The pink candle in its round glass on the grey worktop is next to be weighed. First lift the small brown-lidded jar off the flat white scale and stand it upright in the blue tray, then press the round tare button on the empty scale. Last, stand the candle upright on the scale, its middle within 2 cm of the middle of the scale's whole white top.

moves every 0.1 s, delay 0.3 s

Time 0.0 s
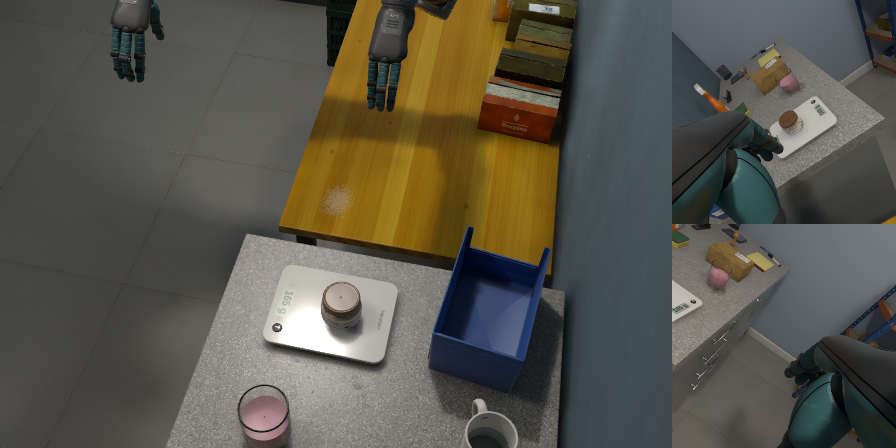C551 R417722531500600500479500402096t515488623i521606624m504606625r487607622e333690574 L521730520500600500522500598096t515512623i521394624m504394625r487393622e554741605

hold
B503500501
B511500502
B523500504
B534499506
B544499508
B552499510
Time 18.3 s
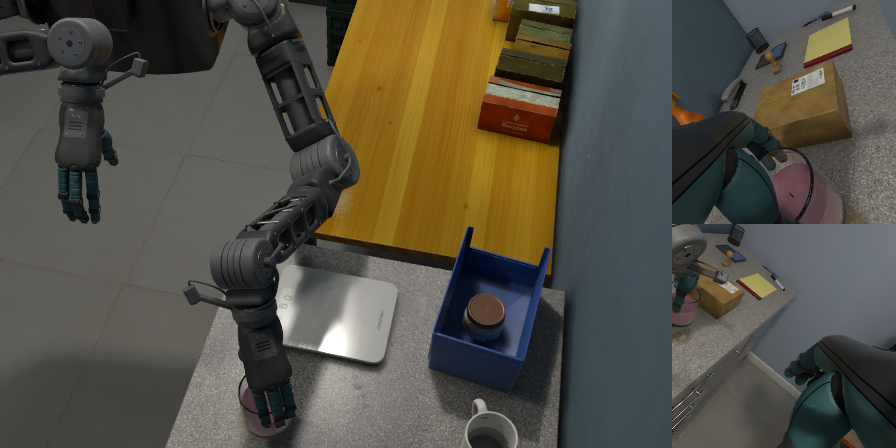C551 R411722451500600500490500400096t515488623i521606624m504606625r487607622e324690485 L474767389500600500469500595071t515494625i522407626m504407625r487412622e501754492

L523498547
L523497547
L524498548
L523499547
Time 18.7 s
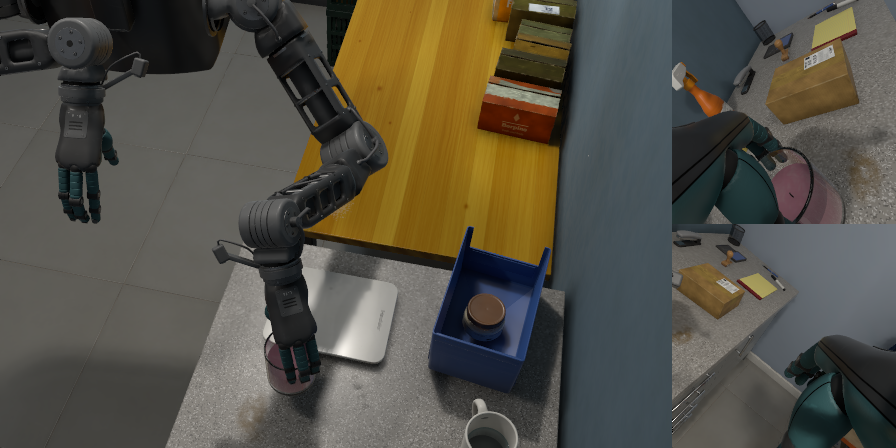C551 R411722451500600500490500400096t515488623i521606624m504606625r487607622e324690485 L484767409500600499469501595071t515494625i522408626m504407625r487412622e515758508

L521501542
L518504535
L512511523
L507516512
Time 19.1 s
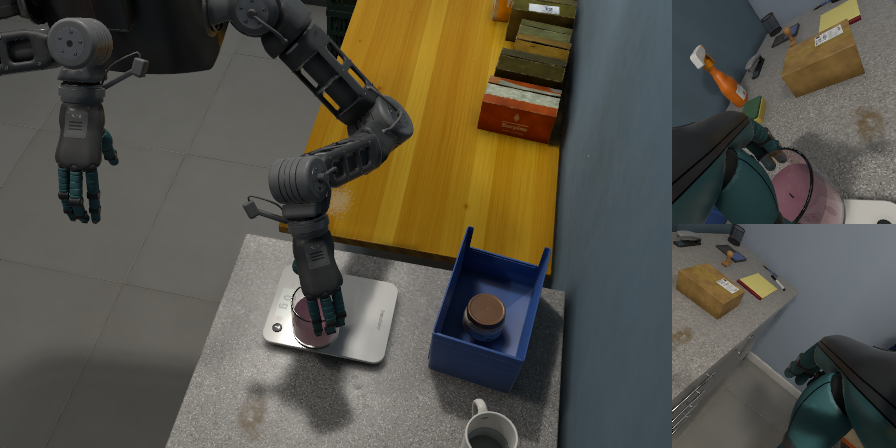C551 R411722451500600500490500400096t515488623i521606624m504606625r487607622e324690485 L494767429500600500469500595071t515494625i521408626m504408626r487412622e526758527

L502515504e501502512
L501510500e501500506
L501505499
hold
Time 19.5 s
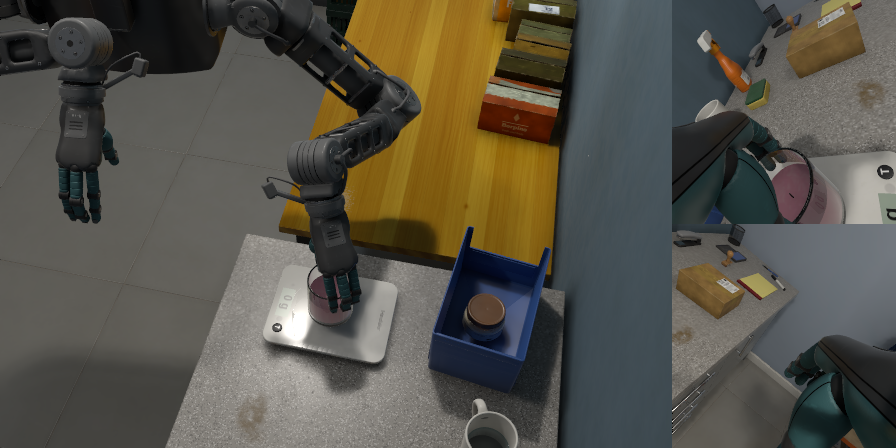C551 R411722451500600500490500400096t515488623i521606624m504606625r487607622e324690485 L498772438500600500469500595071t515494625i521408626m504408626r487412622e528760537

hold
Lt500481499i499511501m500507500
Lt500501500i500501500m500501500
Lt500502500i500498500m500498500r500498500
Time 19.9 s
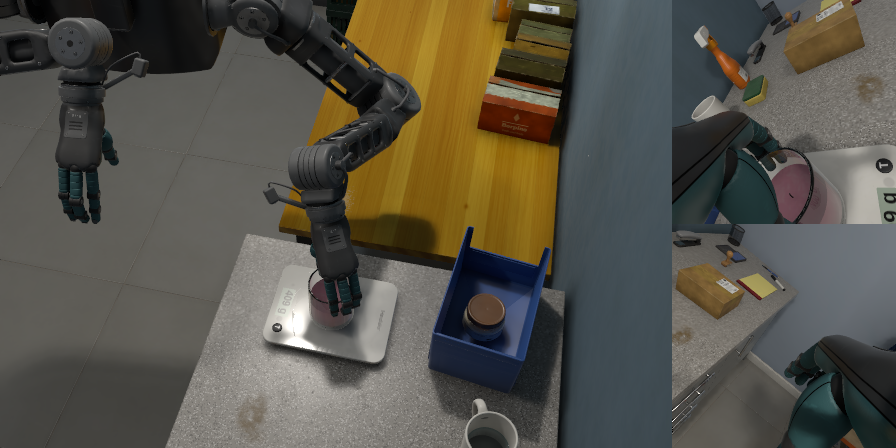C551 R411722451500600500490500400096t515488623i521606624m504606625r487607622e324690485 L498774438500600500469500595071t516494625i521408626m504408625r487412622e528760538

Lt500504500i500496500m500496500r500495500
Lt500512500i500490500m500489500r500488500
L500499500t500514499i500489499m500488500r500489500
L500493500t500509499i500494500m500494500r500490500
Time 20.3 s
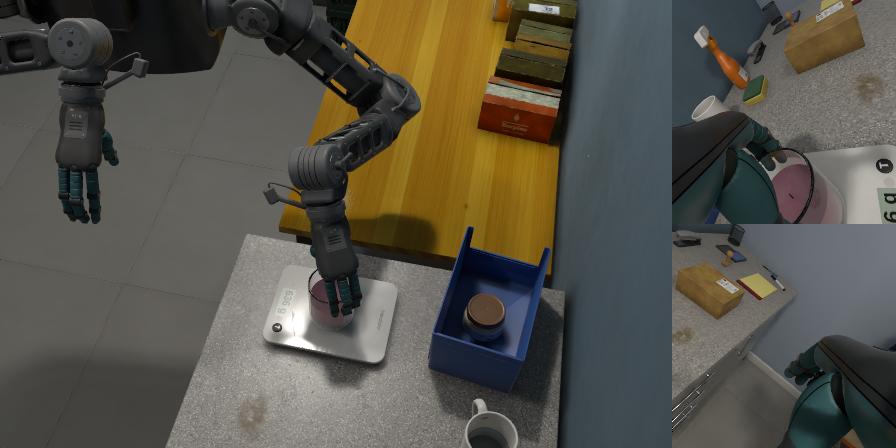C551 R411722451500600500490500400096t515488623i521606624m504606625r487607622e324690485 L498774438500600500469500595076t516497625i521406626m504407625r487411622e528760538

L500486500
L500476500i500502501
L500467501t500499500
L498461504
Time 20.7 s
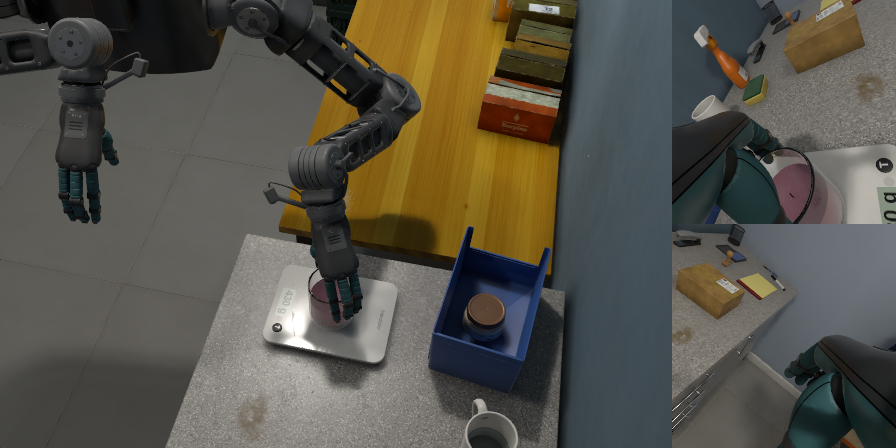C551 R411722451500600500490500400096t515488623i521606624m504606625r487607622e324690485 L498772438500600500469500595096t515510624i521396625m504396626r487398622e528759536

L496459510
L495462517e509484491
L494467521e516476499
L494474519e518473502
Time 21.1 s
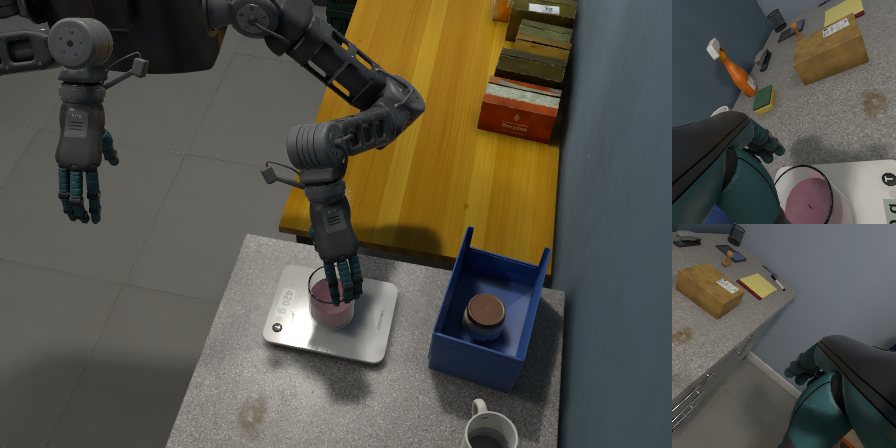C551 R411722451500600500490500400096t515488623i521606624m504606625r487607622e324690485 L497758440500600500469500595096t516509624i521397625m504397626r487397622e530755530

L495481514e514477502
L497490508e508487502
hold
hold
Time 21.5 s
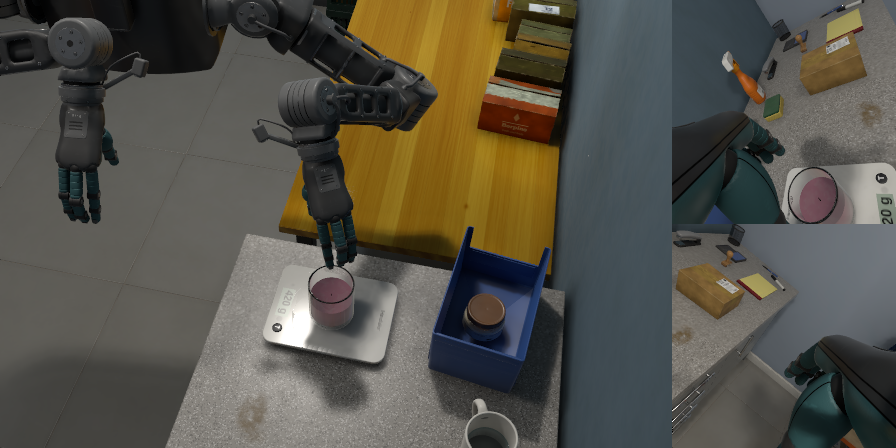C551 R411722451500600500490500400096t515488623i521606624m504606625r487607622e324690485 L495744448500600500469500595096t516509624i521398625m504397626r487397622e536745530

hold
hold
hold
hold
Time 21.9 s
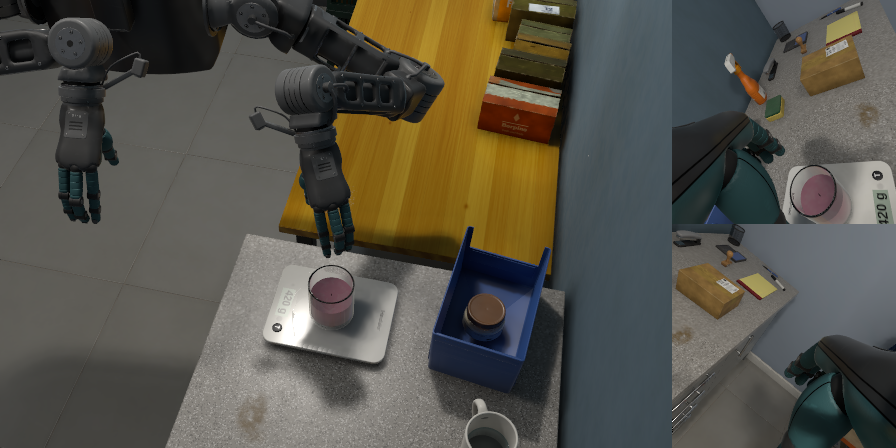C551 R411722451500600500490500400096t515488623i521606624m504606625r487607622e324690485 L495743449500600500469500595096t516509624i521398625m504397626r487397622e537743531

hold
hold
hold
hold
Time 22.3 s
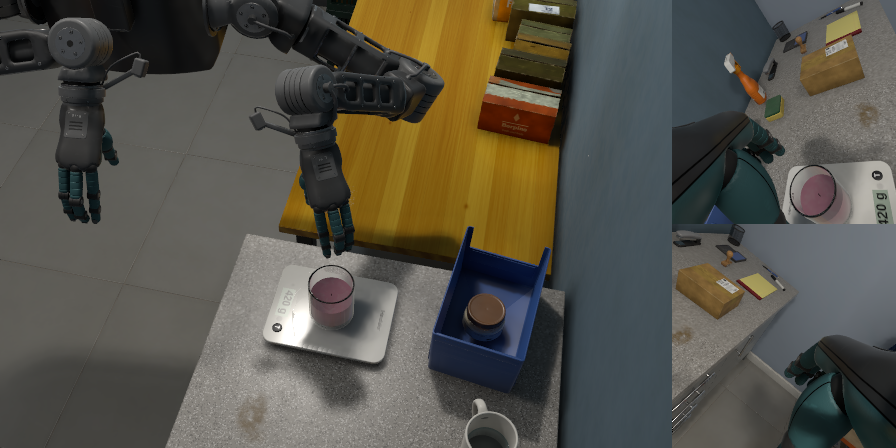C551 R411722451500600500490500400096t515488623i521606624m504606625r487607622e324690485 L495743449500600500469500595096t516509624i521398625m504397626r487397622e537743531

hold
hold
hold
hold
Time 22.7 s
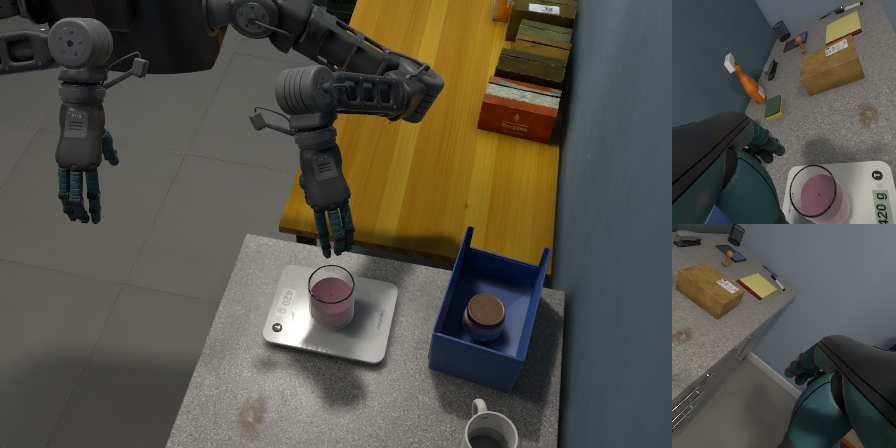C551 R411722451500600500490500400096t515488623i521606624m504606625r487607622e324690485 L495743449500600500469500595096t516509624i521398625m504397626r487397622e537743531

done
